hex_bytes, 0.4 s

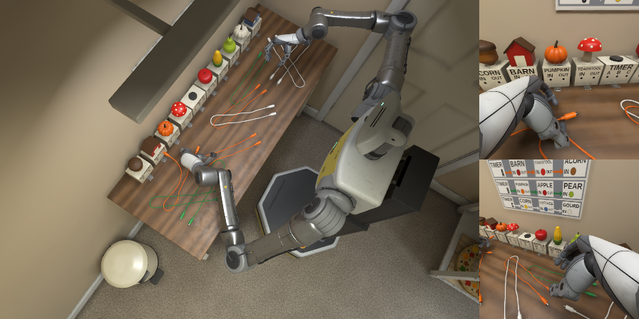R 227 1310 852, -26 84 -47, -87 0 48, 40, tips 14 23 134, 25 79 135, 6 79 135, -11 80 131. L -117 1488 478, 19 84 51, 94 0 -35, 24, tips 15 -23 122, 17 -79 123, 7 -47 80, -11 -43 71. Base. Camera 1513, 5 96 29, 100 -6 0

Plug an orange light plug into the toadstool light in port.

7F88007FE8008008009E880080080080080080080080080080080080081980294F8088007F3DFA8167B7800810847800800800800800800800800800800
